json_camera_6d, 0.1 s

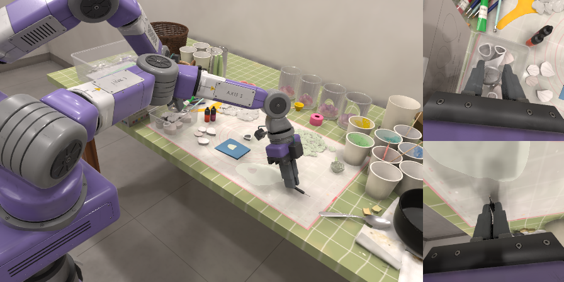R 217 111 900, 27 92 28, 69 -39 61, 8. L -122 -123 1124, 15 49 86, 85 38 -36, 32. Camera 629, 5 -82 -57
{"right": {"position": [0.217, 0.111, 0.900], "rotation": [-0.672, -0.033, 0.740, 0.691, -0.387, 0.611], "gripper": 0.008}, "left": {"position": [-0.122, -0.123, 1.124], "rotation": [0.500, -0.789, 0.356, 0.852, 0.376, -0.364], "gripper": 0.032}}

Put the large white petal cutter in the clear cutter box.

{"right": {"position": [0.216, 0.120, 0.906], "rotation": [-0.671, -0.033, 0.740, 0.692, -0.387, 0.610], "gripper": 0.007}, "left": {"position": [-0.124, -0.107, 1.135], "rotation": [0.500, -0.790, 0.355, 0.852, 0.376, -0.365], "gripper": 0.029}}
